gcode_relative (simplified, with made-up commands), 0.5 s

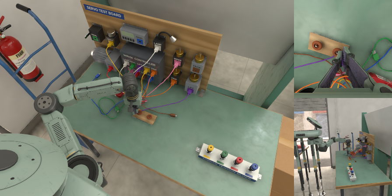R 652 50 54, 0 0 -100, -34 94 0, 1. Base. Camera 199 -319 1008, 48 30 -83, 45 -89 -6

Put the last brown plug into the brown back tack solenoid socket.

G91 G1 X18.6 Y28.8 Z-4.5 A-0.2 B0.0 C-5.0 S0.1
